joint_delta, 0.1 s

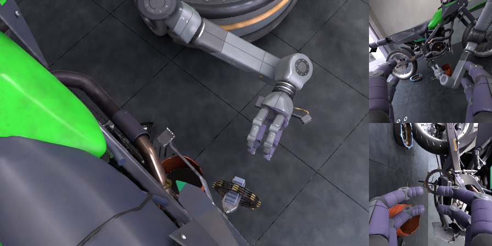R joints 24 22 -68 60 -41 -98 126, 648 -344 222, 48 -87 -7, 3 -6 100, 26, tips 22 -23 156, 22 23 156, -22 23 156, -22 -22 156. L joints -16 57 -8 110 -37 56 148, 508 140 497, 21 -97 -7, -91 -17 -37, 151, tips 22 88 176, 22 -88 176, -22 -88 176, -22 88 176. Torso joints 136. Camera 1009 -704 1488, -39 19 -90, 58 81 -8

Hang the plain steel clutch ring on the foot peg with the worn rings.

R497497500509495487496501t500499500i500500500m500501500r500500500
